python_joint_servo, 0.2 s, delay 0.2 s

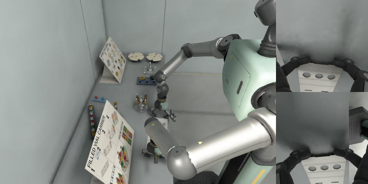R joints 44 57 -74 107 -67 -27 -41, 403 -274 855, 2 8 -100, -98 18 -1, 48, tips 0 -33 129, 23 102 130, 0 32 131, -23 102 130. L joints 69 20 -104 91 -64 -18 -27, 447 44 854, -1 -9 -100, 100 -9 0, 48, tips 0 33 129, 23 -102 129, 0 -32 131, -23 -102 129. Torso joints 880. Base. Camera 504 658 1808, 4 -79 -62, -100 -4 -1
right.servo_j([0.761, 1.000, -1.294, 1.863, -1.175, -0.466, -0.707])
right.gripper.move(0.048)
right.move_thumb(0.000, -0.033, 0.129)
right.move_index(0.023, 0.102, 0.130)
right.move_middle(0.000, 0.032, 0.131)
right.move_ring(-0.023, 0.102, 0.130)
left.servo_j([1.205, 0.353, -1.820, 1.588, -1.111, -0.314, -0.472])
left.gripper.move(0.048)
left.move_thumb(0.000, 0.033, 0.129)
left.move_index(0.023, -0.102, 0.129)
left.move_middle(0.000, -0.032, 0.131)
left.move_ring(-0.023, -0.102, 0.129)
torso.move(0.880)
base.move(0.000, 0.000, 0.000)

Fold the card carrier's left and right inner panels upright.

right.servo_j([0.771, 0.970, -1.306, 1.844, -1.208, -0.496, -0.683])
right.gripper.move(0.047)
right.move_middle(0.000, 0.032, 0.130)
left.servo_j([1.204, 0.322, -1.830, 1.562, -1.132, -0.325, -0.457])
left.gripper.move(0.047)
